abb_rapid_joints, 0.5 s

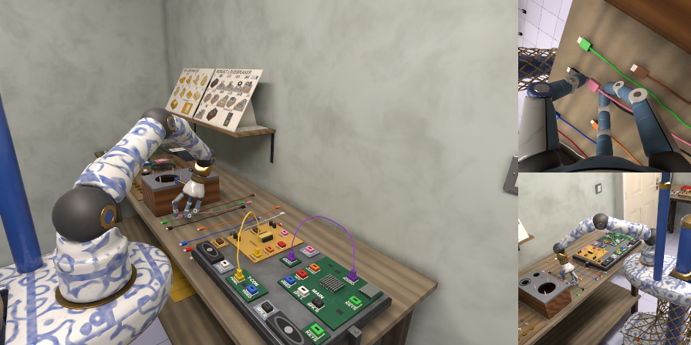R joints -43 61 -9 68 26 69 25, 423 381 33, -38 6 -92, 92 1 -38, 20, tips 0 -39 146, 7 4 147, -6 3 146. Torso joints 564. Base. Camera 17 -637 588, 57 75 -33, 80 -60 2
MoveAbsJ [-43.3,60.6,-8.6,68.5,25.8,69.4,25.2], vmax, fine, tool0;
g_MoveTo 20.2;
Set_thumb [0.0,-39.0,146.2];
Set_index [7.4,3.7,146.7];
Set_middle [-6.3,2.9,145.8];
Set_torso [563.8];
Set_base [0.0,0.0,0.0];

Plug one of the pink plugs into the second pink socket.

MoveAbsJ [-36.9,71.6,-3.0,53.0,29.1,92.3,26.5], vmax, fine, tool0;
g_MoveTo 17.9;
Set_thumb [0.0,-39.3,146.2];
Set_index [5.2,3.2,145.7];
Set_middle [-5.0,2.7,145.8];
Set_base [0.0,-0.1,0.0];
